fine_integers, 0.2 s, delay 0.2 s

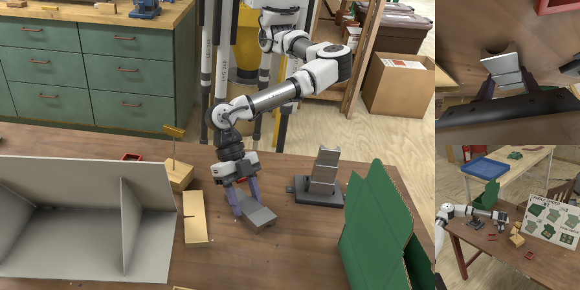R 814 -289 18, 53 19 -82, -35 94 0, 53. Base. Camera 1378 -547 609, -79 24 -56, 26 96 5
81392,-28928,1842,-4471,25033,1351,5254,0,0,0

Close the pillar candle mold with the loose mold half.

81165,-28713,4156,-4768,25130,1393,4263,0,-1,0
